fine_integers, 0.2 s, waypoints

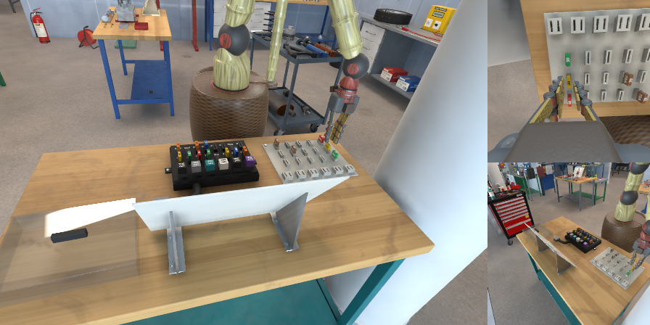R 345 373 67, 1 -1 -100, 13 -99 1, 20. Camera 1174 -132 606, -77 16 -61, 13 99 9
34457,37320,6721,31276,2079,108,1993

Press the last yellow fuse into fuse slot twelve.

34566,37295,6355,31367,2089,135,1992
